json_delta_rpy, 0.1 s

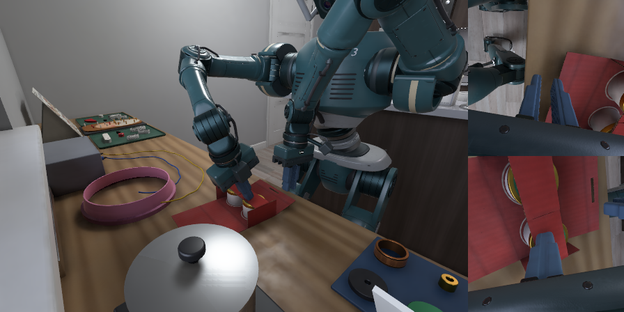R 396 -14 841, -42 6 -91, -90 12 42, 0. L 252 9 819, 8 -1 -100, 99 -14 8, 14. Base. Camera 744 344 1147, -60 -70 -38, -75 66 -3

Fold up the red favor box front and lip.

{"right": {"grip": 0.03}, "left": {"position": {"x": -0.2, "y": -0.3, "z": -6.4}, "rotation": {"roll": -0.1, "pitch": -1.0, "yaw": 0.0}}}
